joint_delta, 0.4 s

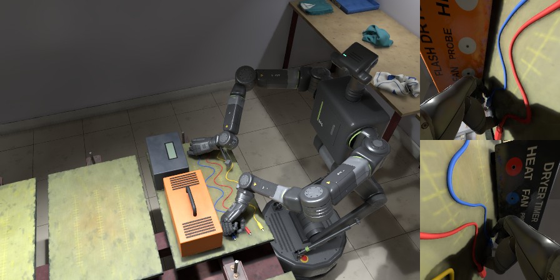R joints 91 22 -117 85 36 -81 58, 596 -213 2, 10 -70 -70, 99 13 0, 12, tips 17 28 106, 18 66 108, 6 43 74, -10 40 66, -22 39 60. L joints 92 29 -118 92 38 -89 65, 553 273 1, -4 71 -71, -100 -6 0, 12, tips 17 -28 106, 18 -66 107, 6 -44 74, -10 -40 67, -21 -39 60. Torso joints 303. Base. Camera 824 905 1286, -17 -66 -73, -97 25 1

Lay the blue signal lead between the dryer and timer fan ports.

R497498499496499504500501t501500500i500500500m500500500r500500500l500500500 L500496495494503504507501t501501501i500500501m500500500r500499500l500500500 B500500500
